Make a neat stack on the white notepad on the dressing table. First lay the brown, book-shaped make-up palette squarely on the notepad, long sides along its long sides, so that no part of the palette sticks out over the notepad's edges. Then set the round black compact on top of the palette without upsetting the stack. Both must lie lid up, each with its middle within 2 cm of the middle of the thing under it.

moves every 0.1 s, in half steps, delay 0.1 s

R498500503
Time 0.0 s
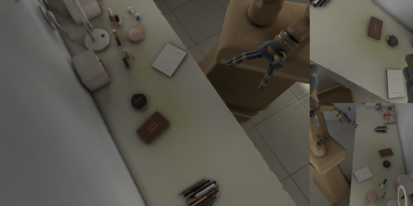C573 R559669321443573463420461546106t500437622i510562623m490562623e589606392

R488500500498500499500t500503501i500498501m500498501
R475502494496502500500t500507503i500495502m500495502
R455504489491504499500t500503500i500499500m500499500
R436506482489504498500t500510503i500492502m500492502
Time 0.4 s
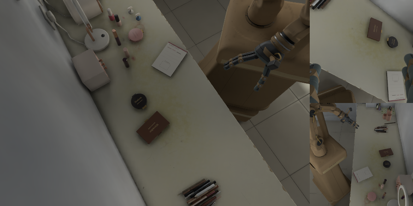C573 R556669320443573462420462547106t500439623i510561624m490561624e589606391

R419508476487504499500t500498498i500500499m500500499
R406508470482506498500t500501500i500500499m500500499
R399510469480508497500t500509502i500493502m500493502
R395510468481508500500t500499499i500500499m500500499
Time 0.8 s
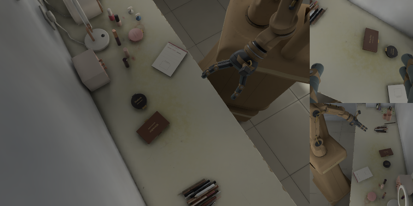C573 R536672313443569456422470554101t500442624i510558624m490558624e585608385

R395508468481508500500t500505501i500496501m500496501
R395508468481508500500t500515501i500488502m500488502
R393508467480508502500t500499499i500501499m500501499
R394508466480510502500t500507500i500494501m500494501
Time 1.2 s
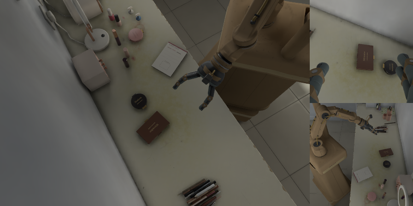C573 R513675306441564451425478563083t500453626i510550626m490550626e574613375

R398506468480510502500t500488496i500508497m500508497
R402506468480508502500t500491497
R420504474483508504500
R441500482488506504500
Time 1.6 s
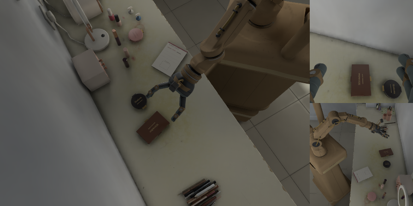C573 R492677299437557447430487570095t500445623i510555624m490555624e562623367

R458498488492504502500
R470498491494502501500
R482498496
R493500500497500501500
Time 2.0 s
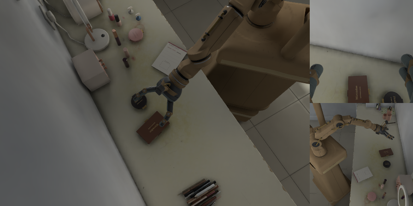C573 R484678296435553446432490572100t500442622i510557623m490557623e556631364

hold
R499498502
hold
hold
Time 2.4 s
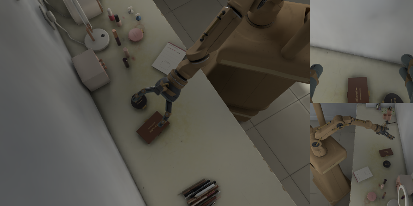C573 R483677296435553446432490572100t500442622i510557623m490557623e556631364

hold
hold
hold
R500498504
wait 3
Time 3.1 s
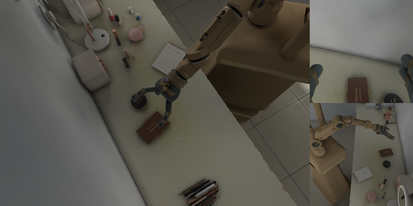C573 R483677296435553446432490572100t500442622i510557623m490557623e556631364

R500502504
R500510504e499514497
R501522503e499526497
R501532503e501536498
R501540503e499542497
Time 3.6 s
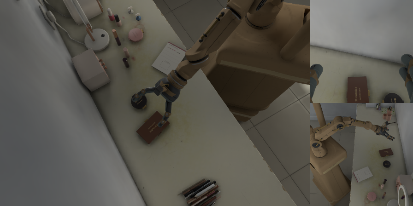C573 R483680296435553446432490572100t500442622i510557623m490557623e556634364

R501550503e499546497
R501552503e498546496
R501544503e499544497
R501542503e499544497
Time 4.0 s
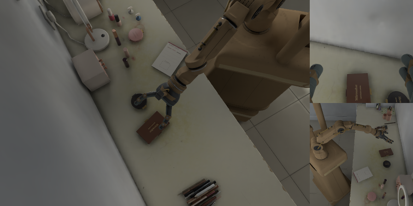C573 R483689296435553445432490572100t500442622i510557623m490557623e555643364

R501540503e501542498
R501540503e499542497
R500540504e499542497
R500538504e501542498
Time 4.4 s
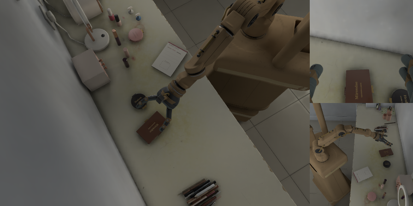C573 R483700296435553446432490572100t500442622i510557623m490557623e555653364

R501538503e501544498
R501544503e499546497
R501544503e499546497
R499542502e499546497
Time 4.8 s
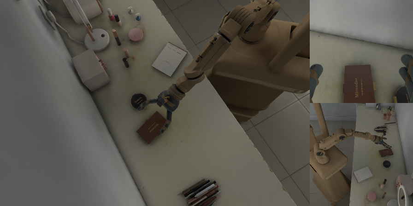C573 R483709296435553446432490572100t500442622i510557623m490557623e555662364

R501542503e499544497
R501540503e501542498
R501538503e501542498
R501540503e499544497
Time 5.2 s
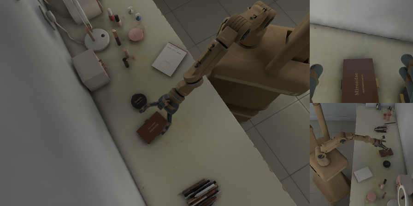C573 R483718296435553446432490572100t500442622i510557623m490557623e555671364

R501538503e501544498
R501528503e503540499
R501518503e501526498
hold
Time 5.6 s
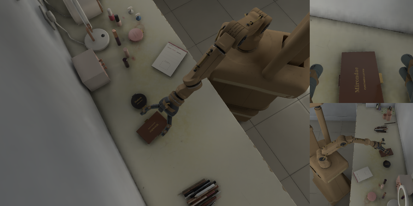C573 R483726296435553446432490572100t500442622i510557623m490557623e556680364

hold
R499500502
hold
hold
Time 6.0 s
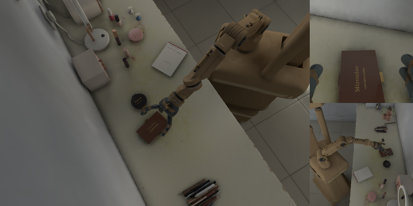C573 R483727296435553446432490572100t500442622i510557623m490557623e556681364

R491514495t500501500
R484528488i500499500m500499500
R478536482
R477538481500502500500
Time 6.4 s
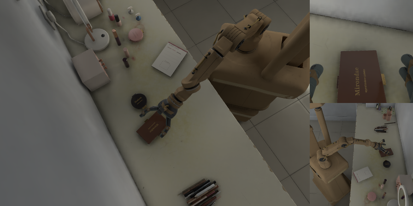C573 R482730295435553446432490572099t500443622i510557623m490557623e554685363

R479538485t500501500i500499500m500499500
R484538488
R490534494t500505502i500497501m500497501
R496528500t500501500i500499500m500499500
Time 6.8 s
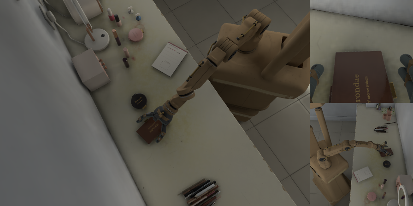C573 R477738291434553446432490573098t500443622i510555623m490555623e550697359

R499516502t500504501i500497501m500497501
Rt500508501i500494501m500494501
Rt500499500i500501500m500501500
Rt500500499i500500499m500500499
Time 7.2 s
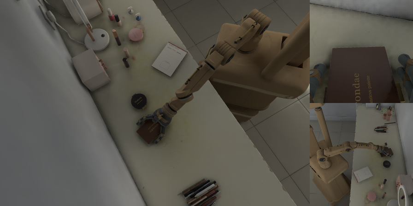C573 R476743290434553446432490573092t500446623i510553624m490553624e550700358

Rt500503499i500496499m500496499
Rt500510499i500490499m500490499
Rt500511500i500489500m500489500
R501500503t500509500i500488500m500488500
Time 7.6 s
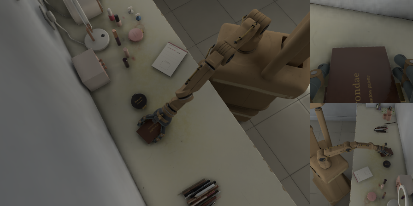C573 R476743290434553446432490573078t500454622i510546623m490546623e550700358

Rt500494500i500488500m500501500
Ri500488500m500501500
Ri500488500
Ri500488500
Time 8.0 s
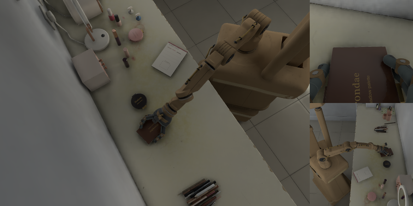C573 R476743290434553446432490573074t500450622i510533623m490545623e550700358

Rt500509500i500497499m500495500
Rt500521500i500492498m500487500
Rt500530497i500486496m500479499
Rt500528496i500484496m500478498
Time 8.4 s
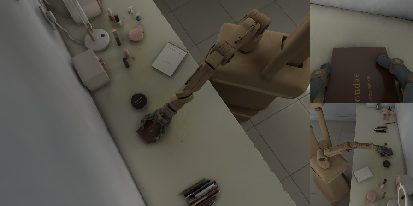C573 R476743290434553446432490573064t500456622i510526622m490544623e550700358

Rt500527496m500474498
R501498503t500526496i500495500m500469497
R501480503i500501501
R501460503i500503502m500467496
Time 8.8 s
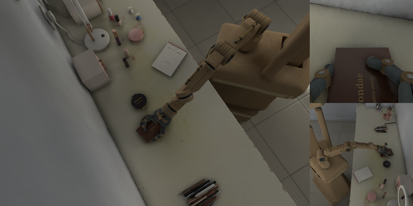C573 R476742290434553446432490573055t500460622i510513620m490546622e550700358

R501452503m500469497
R501458503
R501474503m500470498
hold
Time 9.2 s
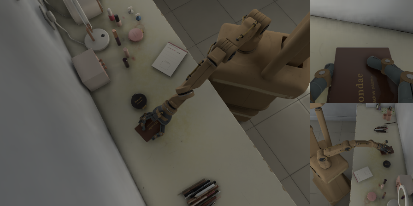C573 R476733290434553446432490573055t500460622i510514620m490546622e550697359

hold
Rm500468497
hold
R503498511500498500500
R505496522
R508494533500498500500
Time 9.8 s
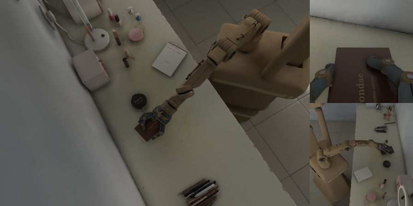C573 R477733291435553446432490573055t500461622i510514620m490547623e551695360

R511494540500498500500
R514494546500498500500
R514494553500498500500
R515494563500496500500
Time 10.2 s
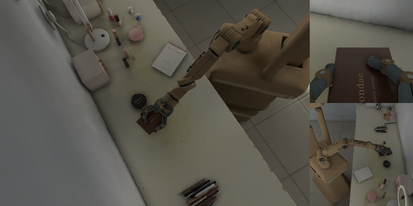C573 R479732299435552444431490571055t500461622i510514620m490547623e552684365

R522496575501494498500i500503502
R527496589501492498500
R529498605501492498500
R530500615501492498500m500469497
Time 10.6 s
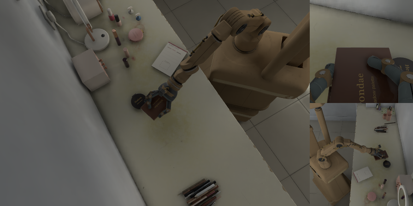C573 R484730315438552442428490568055t500461622i510515621m490547623e556673375

R531500618503492499500
R533502619503492499500
R533502619501492498500
R531504618501492498500
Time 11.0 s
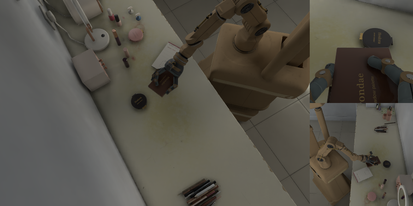C573 R491730340441552438423490563055t500461622i510515621m490547623e561664389

R528506618503492499500
R528508611503492499500
R525510597501494498500
R517508579501496498500
